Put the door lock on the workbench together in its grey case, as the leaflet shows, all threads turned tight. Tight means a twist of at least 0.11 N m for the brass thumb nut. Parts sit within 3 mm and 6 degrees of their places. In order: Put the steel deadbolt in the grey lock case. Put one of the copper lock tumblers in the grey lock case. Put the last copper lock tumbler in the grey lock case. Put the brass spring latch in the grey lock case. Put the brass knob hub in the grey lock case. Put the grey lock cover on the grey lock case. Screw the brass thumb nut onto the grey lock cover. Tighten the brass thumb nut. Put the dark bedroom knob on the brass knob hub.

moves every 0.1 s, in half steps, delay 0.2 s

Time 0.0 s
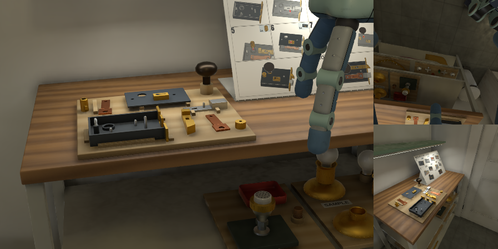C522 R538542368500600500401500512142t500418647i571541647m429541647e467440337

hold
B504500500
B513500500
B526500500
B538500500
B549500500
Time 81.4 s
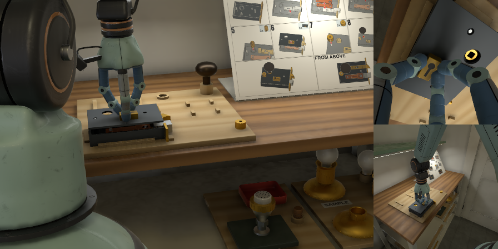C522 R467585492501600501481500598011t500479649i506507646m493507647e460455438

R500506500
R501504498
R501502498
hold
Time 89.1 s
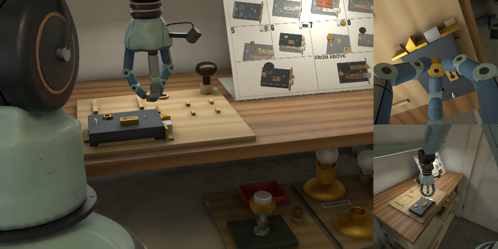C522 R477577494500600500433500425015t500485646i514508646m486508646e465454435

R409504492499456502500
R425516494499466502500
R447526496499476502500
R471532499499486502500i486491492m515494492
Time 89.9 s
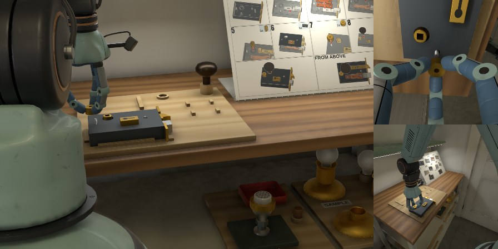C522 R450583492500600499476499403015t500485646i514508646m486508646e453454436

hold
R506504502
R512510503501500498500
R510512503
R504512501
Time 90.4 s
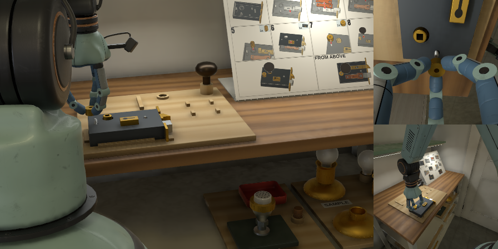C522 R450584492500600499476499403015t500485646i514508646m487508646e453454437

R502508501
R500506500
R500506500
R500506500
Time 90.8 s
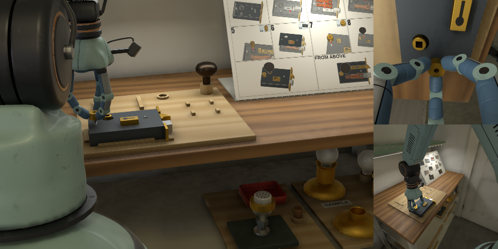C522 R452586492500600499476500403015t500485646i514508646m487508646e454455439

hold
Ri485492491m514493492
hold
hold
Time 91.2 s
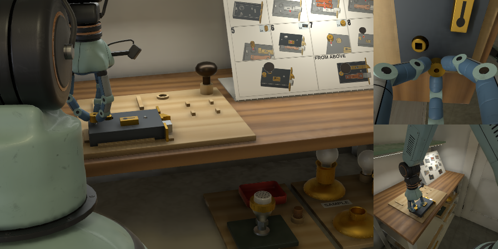C522 R452587492500600499476500403015t500485646i514508646m487508646e453456439

R500502500498500499500
R500504500
R500504500
R500504500
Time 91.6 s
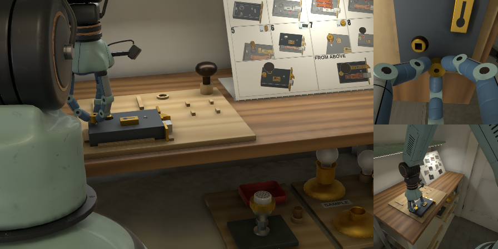C522 R452587492501600499476499403015t500485646i514508646m487508646e453456439

hold
hold
R501502498500550500500t501512494i482491490m515492491
R501502498500600500500t501513493i481490489m517491490
R500502500500618500500t501514493
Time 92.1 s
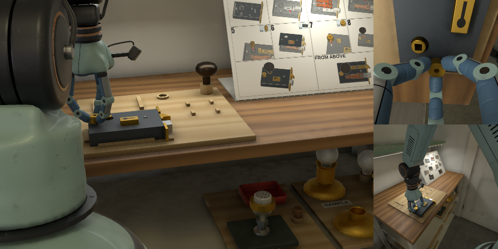C522 R452588492501600499472499404015t500485646i514508646m487508646e453456440

R500502500500618500500t501514493
R500502500500620500500t501514493i480490488
R498502499500620500500t501513493
R498502499500620500500
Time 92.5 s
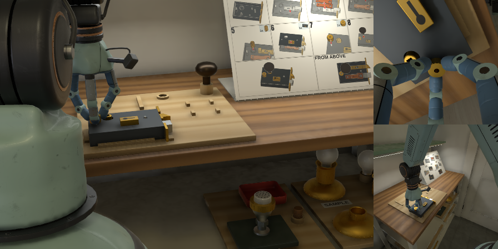C522 R452588492500600499414499449015t500485646i514508646m487508646e454456440

R498502499500618500500
R498502499500618500500
R498502499500620500500
R498502501500620500500
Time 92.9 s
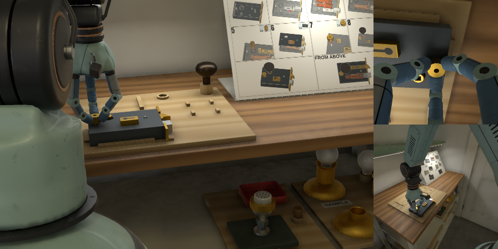C522 R452588492499600500406499535015t500485646i514508646m487508646e454456440

R498502501500620500500
R498502501502618501500
R498502501502618501500
R499502502500618500500
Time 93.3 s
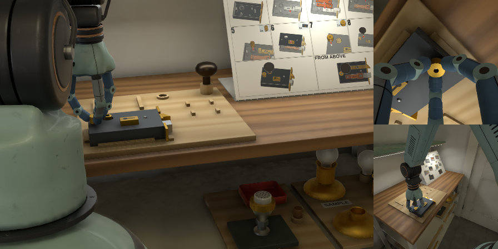C522 R452588492499600500469499595015t500485646i514508646m486507646e454456439

R499502502500620500500
R499502502500620500500
R499502502502620501500
R499502502502618499500
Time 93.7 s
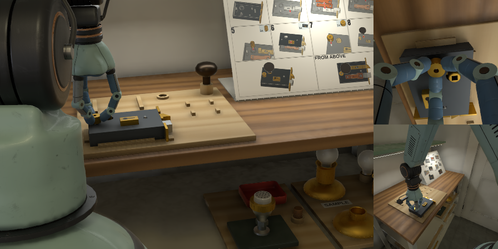C522 R452588492500600501553499585015t500485646i514508646m486507646e454456439

R499502502501620498500
R499502502500620500500
R501502502500618500500
R501502502500618500500
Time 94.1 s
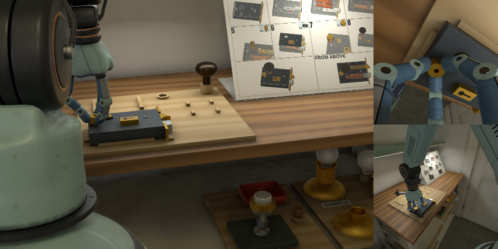C522 R452588492502600501599498511015t500485646i514508646m486508646e453456439

R501502502500620500500
R502502501502618499500
R502502501501612498500
R500502500500570500500
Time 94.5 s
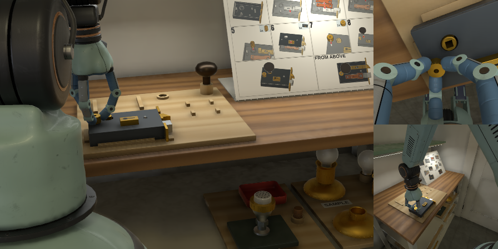C522 R452588492501600499572499430015t500485646i514508646m486507646e453456440

R500502500500526500500
hold
hold
R500502500500496500500t501510495i485493492m514494493
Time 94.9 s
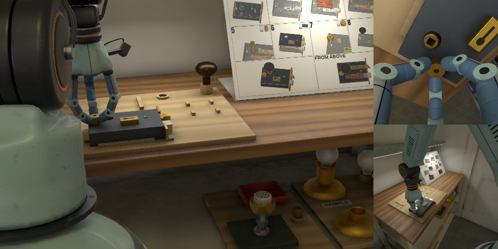C522 R452588492501600499526499403015t500485646i514508646m486508646e453456440

R500500500500488500500t500504499i495497498m505498498
R500498500500452500500t500499500i501500500m499500500
R500496500500410500500t500497500i503501500m498502500
R500498500500390500500m498502500
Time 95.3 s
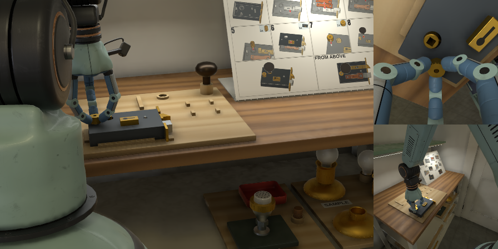C522 R452588492501600499528499404016t500485646i514508646m486508646e453456440

R500498500500386500500
R500498500500388500500t500499500
R500500500500390500500t500498500
R500500500498388499500i501501500m499501500
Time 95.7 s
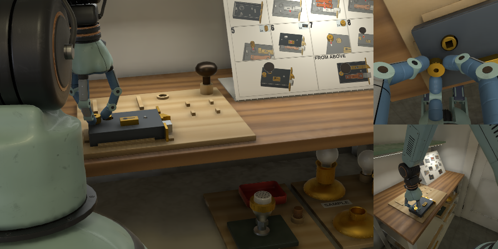C522 R452587492502600501591499458022t500482646i517509646m483510646e453456439

R502500501498386499500
R500500500500386500500
R500500500499388502500t500499500
R500498500499388502500
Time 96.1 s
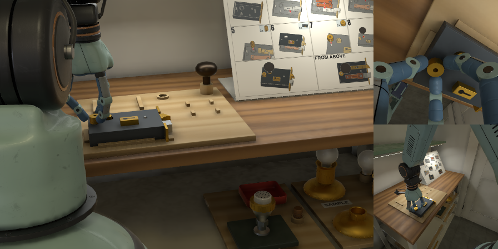C522 R452587492502600501596498529024t500480646i517510646m483510646e453456439

R502500501500388500500
R500500500500388500500
R500500500500386500500
R500500500500386500500
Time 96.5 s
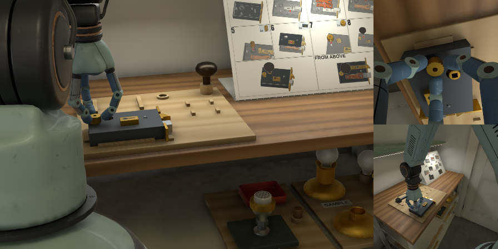C522 R452587492500600502543499590025t500479646i518510646m482510646e454455439

R500500500498388499500
R500500500498388499500
R500500500500388500500
R500500500500388500500
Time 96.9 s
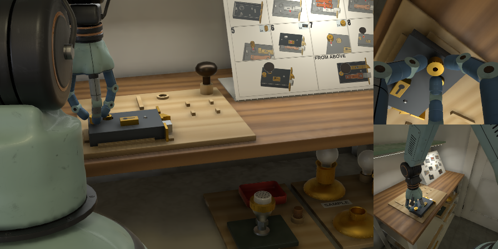C522 R452587492499600500451499587025t500479646i518510646m482510646e454456439

R500500500500386500500
R500500500500388500500
R500500500500388500500
R500500500500388500500
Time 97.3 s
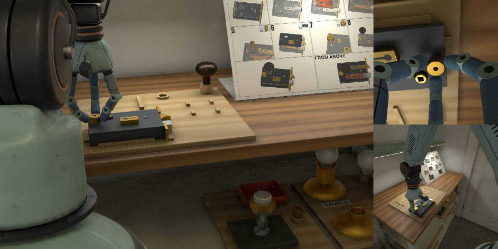C522 R452587492499600500405499532025t500479646i518510646m482510646e454456439

R500500500500388500500
R500500500500388500500
R500500500500388500500
R500502500500388500500
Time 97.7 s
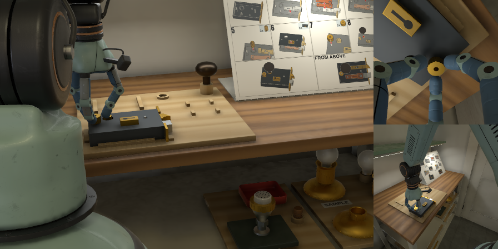C522 R452587492499600499413499450025t500479646i518510646m482510646e454456439

R500504500500398500500
R500504500500434500500
hold
hold
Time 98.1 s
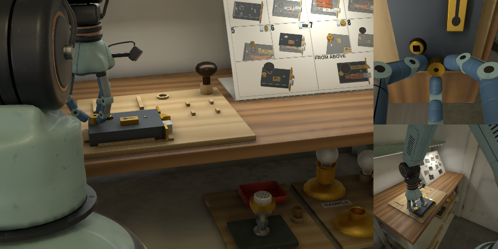C522 R452588492500600499476499403025t500479646i518510646m482510646e454456440

R500500500500500500500
hold
Rt500504500i497498500m504498500
R500500500500502500500
R500500500500506500500m504498500
R500500500500518500500t500504501i497498501m500499500
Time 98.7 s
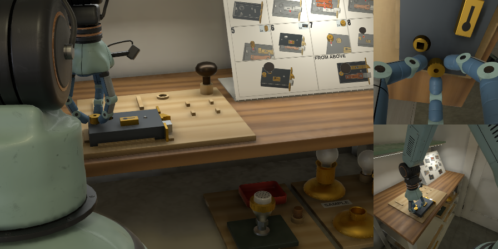C522 R452588492501600499487499401024t500480646i517510646m483510646e453456440

R500500500500534500500i501501501
R500500500500570500500t500501499i497499498m504497498
R500500500500602500500t500506496i490495494m512494494
R501500498500616500500t500510494i485491491m516491492
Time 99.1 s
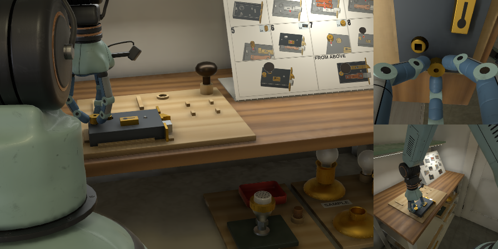C522 R452588492500600499474499404019t500484647i516509647m484509647e453456440

R500500500500618500500t500512494i484491491m515492492
R500500500500618500500t500513493i483491490m516491490
R501498498500616500500i482491490m516491490
R501498498500618500500t500513493
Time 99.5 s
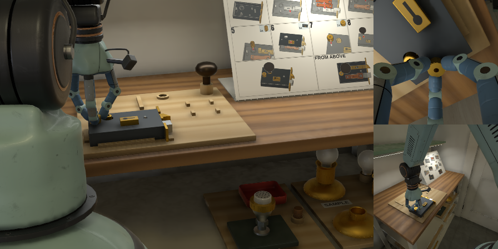C522 R452588492499600499412499453015t500484646i515508646m487507646e454456440

R500498500500620500500
R498498499500618500500
R498498499500618500500
R498498499500618500500m517493491
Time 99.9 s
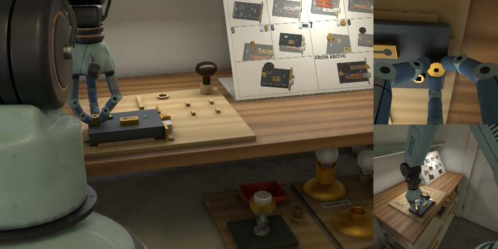C522 R452588492499600500408499538015t500484646i515508646m487506645e454456440

R498498499500618500500
R498498499500618500500
R498498501500618500500
R498498501500618500500
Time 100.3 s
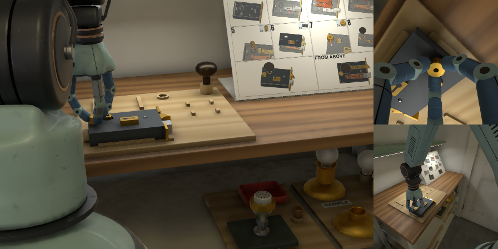C522 R452588492499600501471499596015t500484646i514508646m487506646e454456439

R498498501502620501500
R498498501502618501500
R499498502500618500500i483490490
R499498504500620500500
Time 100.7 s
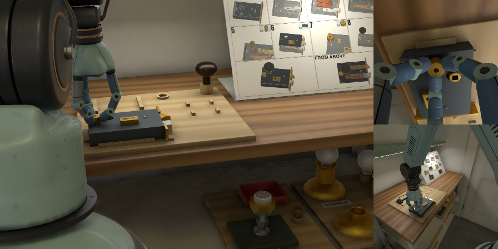C522 R452588492500600501555499583015t500485646i514508646m487507646e454456439

R499498504502618499500
R499498502502618499500
R499498502500618500500
R501500502500618500500
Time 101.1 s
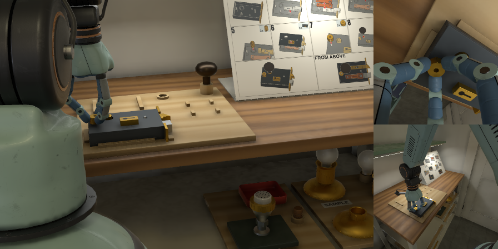C522 R452588492501600501599499510015t500485646i514508646m487507646e453456439

R501500502502618501500
R501498502502618501500
R502498501500610500500
R502500501500572500500
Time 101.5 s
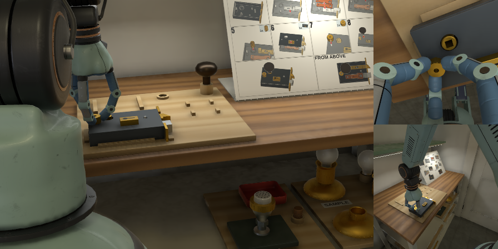C522 R452588492501600500571499429015t500485645i514508646m487507646e453456440

hold
hold
hold
R502498501t500507497i491494496m509496496
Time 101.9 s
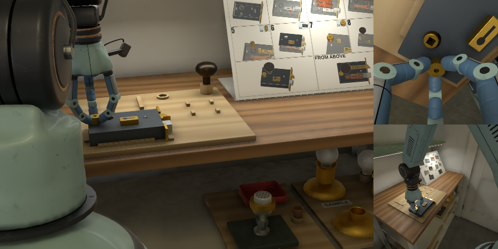C522 R452588492501600499525499403015t500485645i514508646m487507646e453457440

R502498501500490500500t500499500i499500500m501500500
R502496501500450500500t500498500i502501500m498501500
R502494501500410500500t500497500i502501500m498501500
R500496500500392500500
R501498498500388500500t500499500m501501499
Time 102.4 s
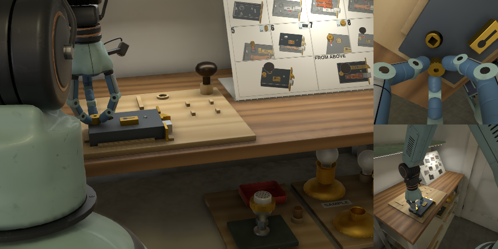C522 R452588492501600499549499413019t500483646i516509646m484507647e453456439

R501500498500388500500
R500500500500390500500
R500500500500386500500
R500500500500388500500
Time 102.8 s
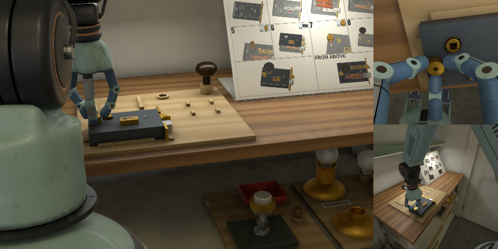C522 R452587492501600500594499466021t500481646i517509646m484508646e453456439

R500500500500388500500m499501500
R500500500500388500500t500499500
R500500500500388500500m499501500
R502500501498388499500i501501500
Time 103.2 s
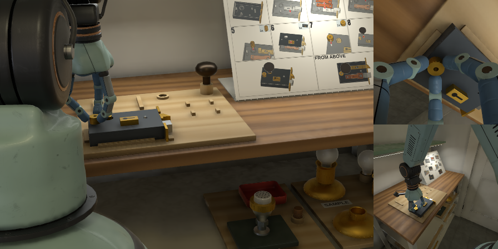C522 R452587492501600501588499548022t500481646i517509646m484509646e453455439

R502500501498388499500
R499500502500388500500t500499500
R500500500500388500500t500499501m499501501
R500500500500388500500
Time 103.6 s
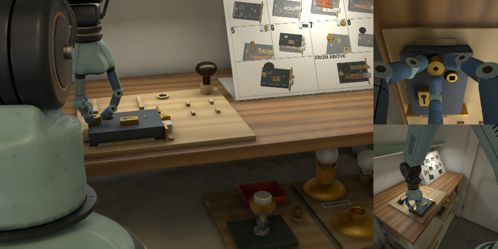C522 R452587492500600501523499597023t500480646i517510646m483509646e454456439

R500500500500388500500
R500500500498388499500
R500500500498388499500
R498500499500386500500
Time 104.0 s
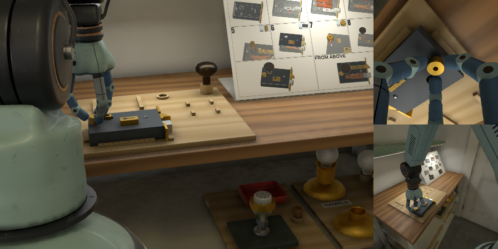C522 R452587492499600501443499582025t500479647i518510646m482510647e454456439

R500500500500388500500
R500500500500386500500
R500500500500388500500
R500500500500388500500
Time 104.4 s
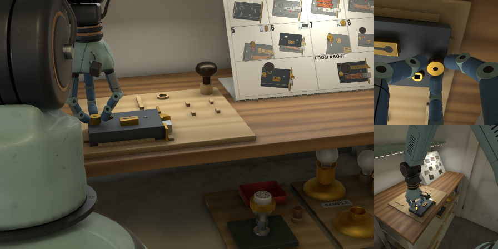C522 R452587492499600499401499513025t500479647i518510646m482510647e454456439

R500500500500388500500
R500502500498390499500
R500504500498388499500
R500504500500394500500
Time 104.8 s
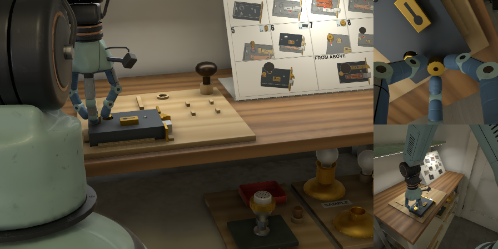C522 R452587492500600499424499435025t500479647i518510646m482510647e454456439

R500502500502434501500
R500500500500476500500
R500500500
hold
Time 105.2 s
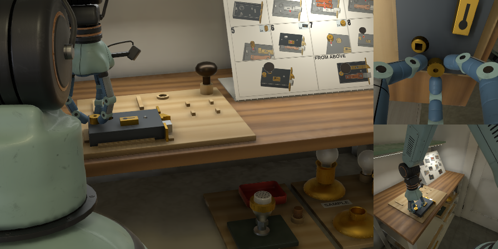C522 R452588492501600499484499401025t500479647i518510646m482510647e453456440

Rt500505500i496498500m505497500
hold
R500500500500504500500t500505500m505497500
R500500500500518500500t500501500i499500500m502499499
